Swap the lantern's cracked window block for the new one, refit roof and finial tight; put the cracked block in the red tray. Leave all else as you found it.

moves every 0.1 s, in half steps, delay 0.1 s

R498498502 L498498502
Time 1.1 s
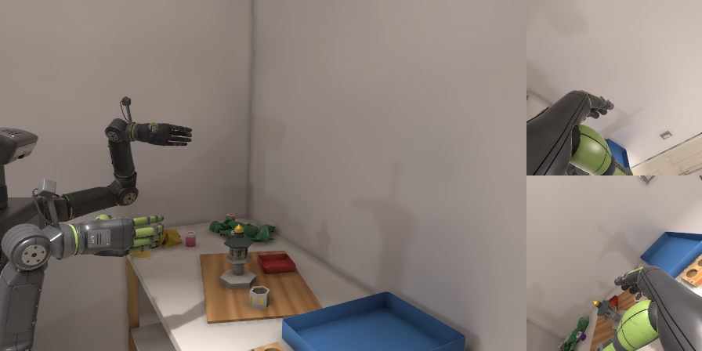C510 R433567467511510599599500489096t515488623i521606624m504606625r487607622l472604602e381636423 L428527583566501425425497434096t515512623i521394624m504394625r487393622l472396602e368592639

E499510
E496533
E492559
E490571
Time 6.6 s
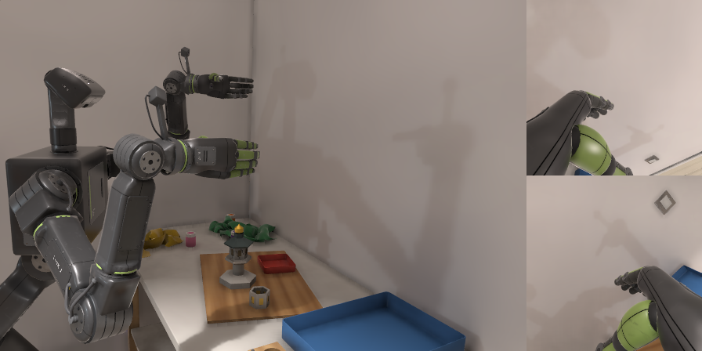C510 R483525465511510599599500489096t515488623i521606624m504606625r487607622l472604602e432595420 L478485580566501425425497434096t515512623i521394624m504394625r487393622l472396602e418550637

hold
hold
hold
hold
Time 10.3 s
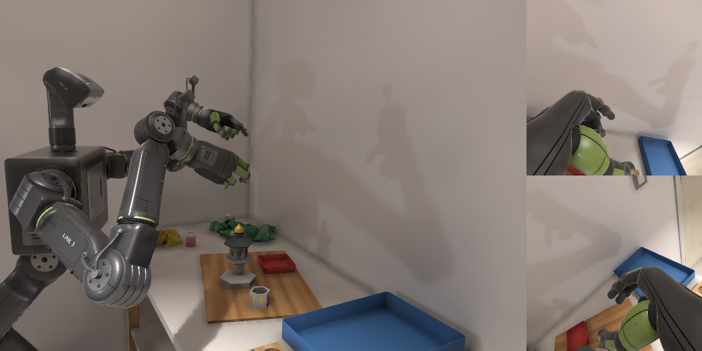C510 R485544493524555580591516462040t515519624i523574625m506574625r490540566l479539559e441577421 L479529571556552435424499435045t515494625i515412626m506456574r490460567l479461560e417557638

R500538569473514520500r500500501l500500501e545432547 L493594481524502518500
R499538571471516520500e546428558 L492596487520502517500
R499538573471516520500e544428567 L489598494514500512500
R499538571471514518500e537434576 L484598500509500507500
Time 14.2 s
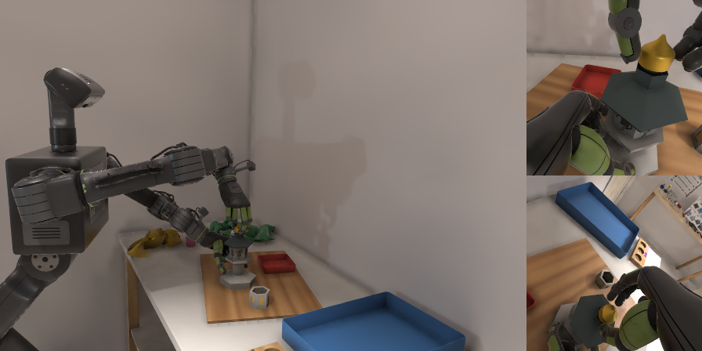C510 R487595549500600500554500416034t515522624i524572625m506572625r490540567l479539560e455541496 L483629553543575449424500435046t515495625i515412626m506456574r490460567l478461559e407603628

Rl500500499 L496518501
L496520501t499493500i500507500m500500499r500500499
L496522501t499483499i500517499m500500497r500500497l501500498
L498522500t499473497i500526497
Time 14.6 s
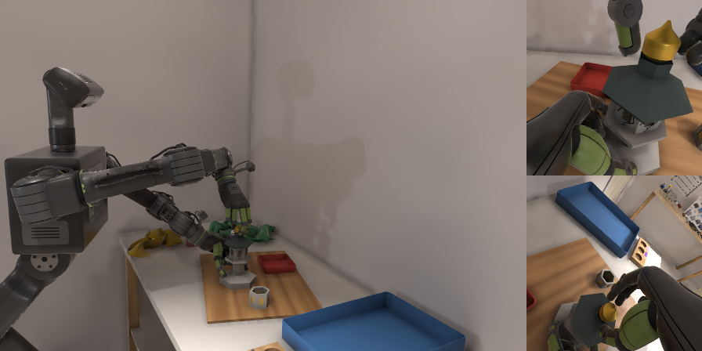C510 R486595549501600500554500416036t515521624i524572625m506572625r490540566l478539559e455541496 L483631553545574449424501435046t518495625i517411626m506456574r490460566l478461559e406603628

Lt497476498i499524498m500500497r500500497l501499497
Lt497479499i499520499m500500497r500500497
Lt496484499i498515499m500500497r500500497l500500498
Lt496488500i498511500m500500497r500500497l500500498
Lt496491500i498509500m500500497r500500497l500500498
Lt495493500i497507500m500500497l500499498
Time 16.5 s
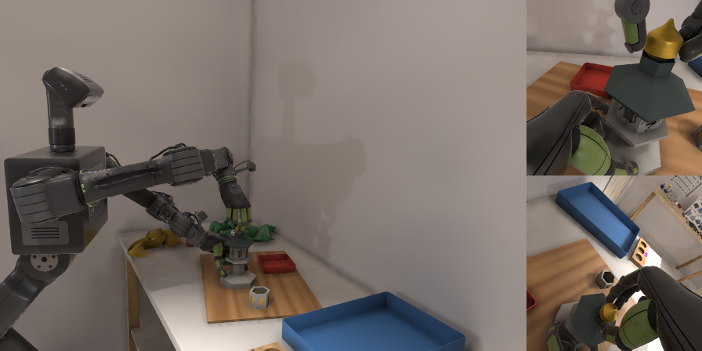C510 R487595549501600500554500416026t515524624i524566625m506564625r490540566l479539560e454541496 L483631553545573449424501435046t520495624i518411626m506456572r490459564l479460557e406603628

Rt500502500i500499500m500499499
Rt501512498i499496499m500495497r500500498l500500499
Rt502522494i499491497m499490495r500500497l500500497
Rt503529489i498486495m499486493r500500497l501500497
Rt503527490i498486495m499486493r500500497
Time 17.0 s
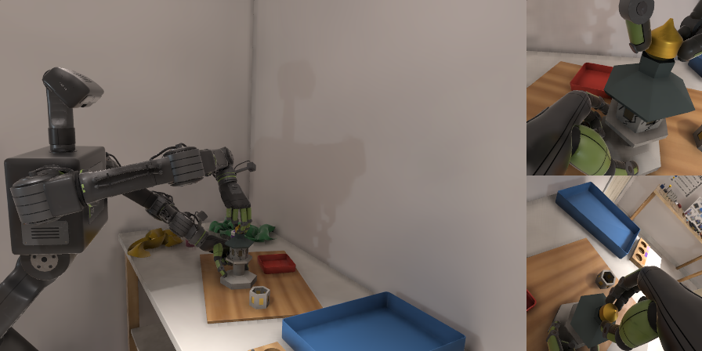C510 R487595549501600500554500416020t515528624i524564625m506562625r490540565l479539558e454541496 L483631553545573449424501435046t520495624i518411626m506456572r490459564l479461558e406603628

R500498498500496500500t503527490i498484495m500485494r500500497l501501497
R500496498500490500500r500500497 Li497503500
R500496498500486500500r500500497l500500498 Lt495497500
R500498498500480500500m499485493r500500497l500500498 Li497504500m500500499l500500499
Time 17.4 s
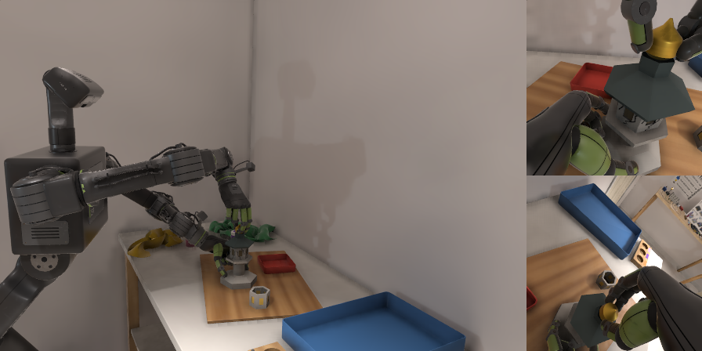C510 R487595549500600500557500418018t516529624i525564625m507561625r490540561l479540555e455541496 L483631553545573449424501435046t520495624i518411626m506456572r490459564l479461558e406603628

R498498498500472500500 Lr500500499
R498498498502466498500 Li497504500
R498498498502462498500t498528489m499487493r500501498l500501498 Lt495498500i497503500
R500496500502456500500e510502463
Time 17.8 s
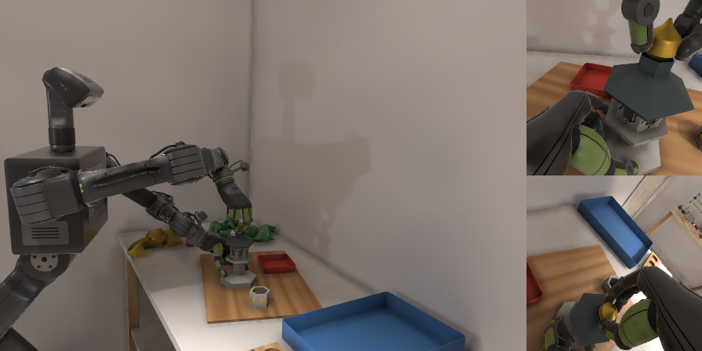C510 R487595549501600500571500430017t520529624i525564625m507559625r491540558l479540553e456539491 L483631553545573449424501435046t520495624i518411625m506456571r490459563l478461557e406603628

R500496500500452500500 Lr500500501
R500496498502444498500t493527490i497483494r499502499l500501499 Lm500500501l501500501
R498494500502436498500
R498494500502428498500t490526490m499490495e509508430 Li498503500
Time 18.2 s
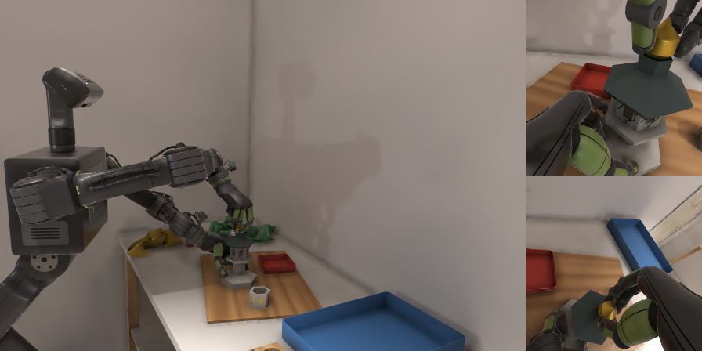C510 R487595549500600500591500459015t524531623i525565626m506557624r490541556l478541551e458539482 L483631553546573450425502434046t521494624i517410625m506456571r490459563l479461557e406603628

R498494500502424498500t489525490i497482493r500501500
R498494500502422498500
R498494498502420498500m500486493
R499492496504422499500t499512496i498491497m500491496
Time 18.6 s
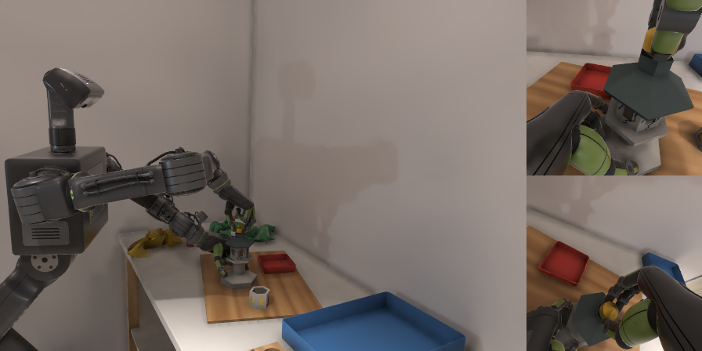C510 R487595549500600500599500513016t516531623i526565626m505561626r490543556l478542551e459541468 L483631553546573450425502434046t521495624i518410625m506456572r490459564l479461558e406603628

R499492496504422499500t504499500i500501500m500498499
R499492496504424499500t504500500
R498490498504430499500m500497499
R498492500504444499500t501498500i499501500m500500499 L496520499501500504500m500500501
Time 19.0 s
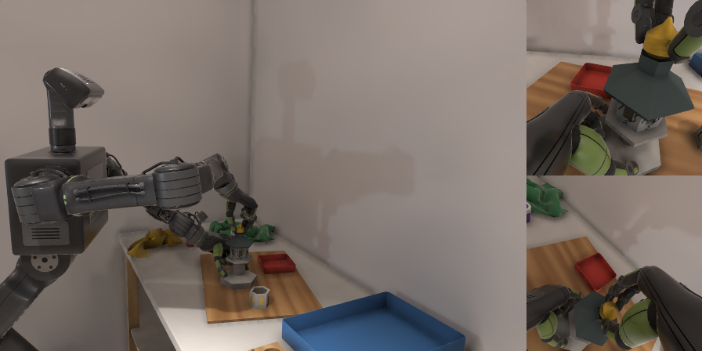C510 R488595549500600500575500566020t517530623i526567626m505563626r490543556l478542551e459545455 L483631553545573449424502435047t520495624i518410625m506456572r490459564l479461558e406603628

R498498500502462500500t500495500i499503500m500503499 L496520499t495499500
R498500500500478500500t499491500i499506499m501510499r500498503l500499503
Rt498494500i499504499m501510499r500499503
Rt498497501i499501500m501507500r500498506l501498506
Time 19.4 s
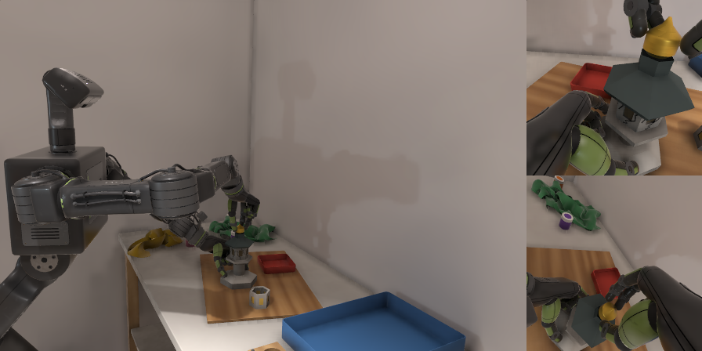C510 R487595549501600500551500586028t517526623i525570626m505567625r490542557l478541551e459548452 L483631553546573449424502435047t521495624i518410625m506456573r490459564l479461558e406603628

Rm501501500r500499504l500499503
Rm500498500
Rr500500502l500500502
Rr500500502
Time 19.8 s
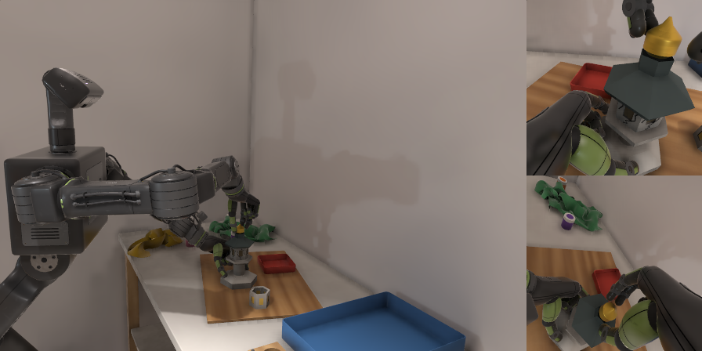C510 R487595549500600500551500586034t516522624i524571626m506572625r490541563l478540556e459548452 L483631553546573449424502435047t521495624i518410625m506456573r490459564l479461558e406603628

R500500500r500500502
Rr500500502l501500502
Rr500500502
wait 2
R498500500500526502500
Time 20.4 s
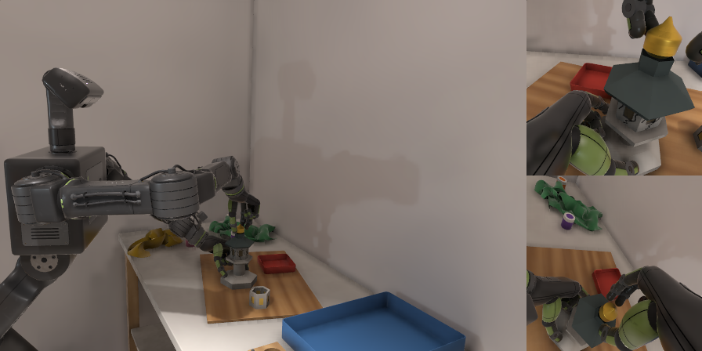C510 R487595549500600500551500586034t516522624i524571626m506572625r490540566l479539559e459548452 L483631553546573449424502435047t521495624i518410625m506456573r490459564l479461558e406603628

R498500500500556502500
R498500500498578502500e505484535
R498500502498594502500
R498502502498604502500
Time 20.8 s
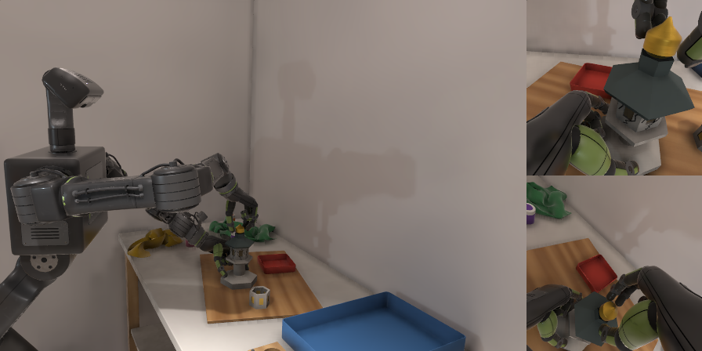C510 R487595549500600500583500556034t516522624i524571626m506572625r490541566l479539559e459545456 L483631553546573449424502435047t521495624i518410625m506456573r490459564l479461558e406603628

R500502500496610501500
R500500500495612503500
R500500500495612503500
R498502500495610503500e484488607
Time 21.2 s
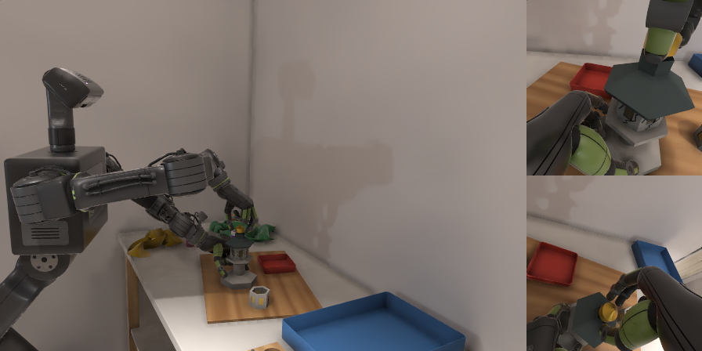C510 R487595549500600501597500477034t516522624i524571626m506572625r490541566l479539559e459542474 L483631553546573449424502435047t521495624i518410625m506456573r490459564l479461558e406603628

R498502500495612503500
R500498500496606501500
R498502498496596501500e473510583
R498502498498574502500e474496565
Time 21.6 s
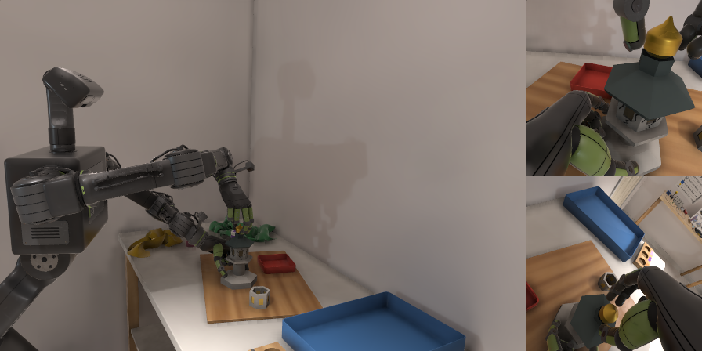C510 R487595549500600500551500414034t516522624i524571626m506572625r490541566l479539559e455542495 L483631553546573449424502435047t521495624i518410625m506456573r490459564l479461558e406603628

R498498498500550502500e477486543
R500496498500526500500
R500498498500510500500
hold
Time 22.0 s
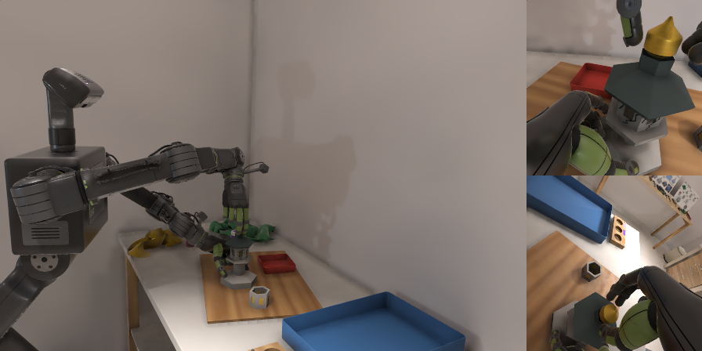C510 R487595549501600500521500402034t516522624i524571626m506572625r490541566l479539559e451541505 L483631553546573449424502435047t521495624i518410625m506456573r490459564l479461558e406603628

hold
R498498502t499501500i499498500m500498501
Rt500505499i499496499m500499500
R500498502t500505500i500494500m500496500
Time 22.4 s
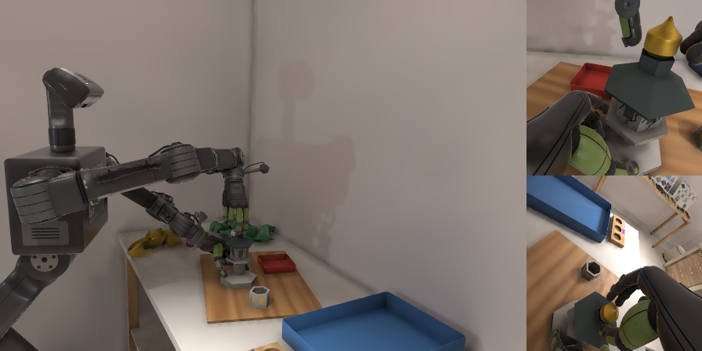C510 R487595549500600500521500402033t515523624i524570626m506571625r490541566l479539559e450541505 L483631553546573449424502435047t521495624i518410625m506456573r490459564l479461558e406603628

Rt500504500i500495500m501495500
Rt500503500i500496500
R498498498t500504500i500499500m500495500
Rt500504499i500497499m500498499
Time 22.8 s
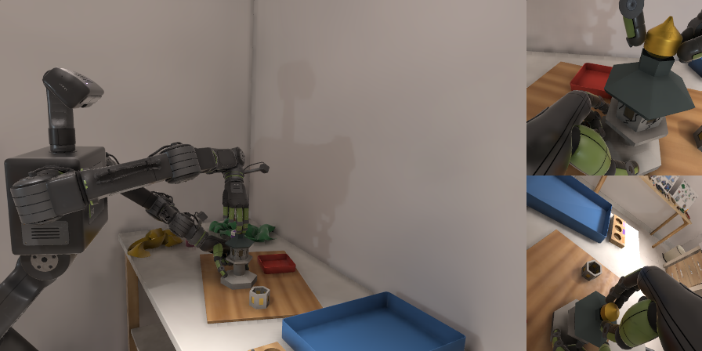C510 R487595550500600500521500402023t515528624i524565626m507566625r490541566l479539559e450541506 L483631553546573449424502435047t521495624i518410625m506456573r490459564l479461558e406603628

Rt501512497i499492498m499495498r500500498l500500498
Rt501519493i498488496m499492496r500500497
R498498498500498500500t501520493m499491496l501500497
R498498498500492500500t502521493i498487496m500490496r500500497
R498496498500482500500r500500497l501500498
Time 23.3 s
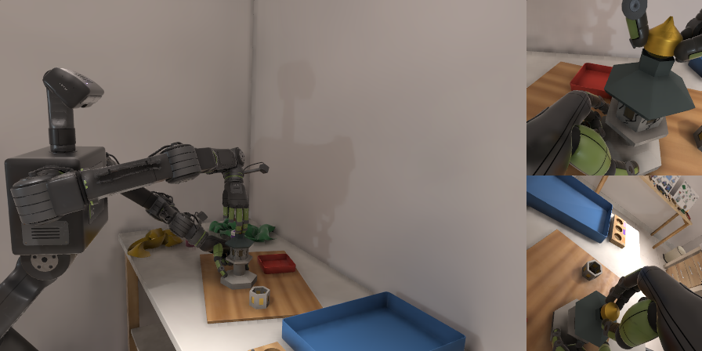C510 R487595550500600500522500403018t515531624i524564625m506564624r490540563l479540557e450541506 L483631553546573449424502435047t521495624i518410625m506456573r490459564l479461558e406603628

R499496496500460498500t502521493i498486496r500500497l500500498e515496466
R501496496502434498500t502522492r500500497l500500498e525500443
R501496496504412499500l500500498
R501496496504398499500t502524491i498485495m500490496r500501497l500501498e525490413
